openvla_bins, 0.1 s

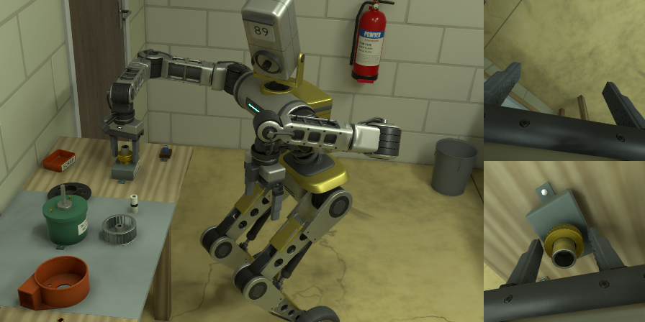R -362 -19 1928, -4 87 50, -94 -21 28, 61. L 49 101 1515, -5 86 50, 50 45 -74, 110. Base. Camera 1028, 5 -86 -50

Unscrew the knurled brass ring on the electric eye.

128 128 128 127 153 142 140 128 128 128 128 128 128 255 128 128 128
